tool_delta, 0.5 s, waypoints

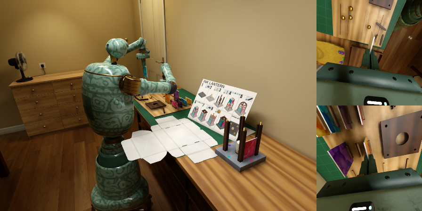R 43 559 1611, 0 100 0, -90 0 -43, 2. L -148 361 1794, 3 100 -8, -90 0 -43, 2. Base. Camera 660, -2 39 92, 100 6 0

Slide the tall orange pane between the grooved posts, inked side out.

R501500477500500503499 L500500500500500500498 B500500500
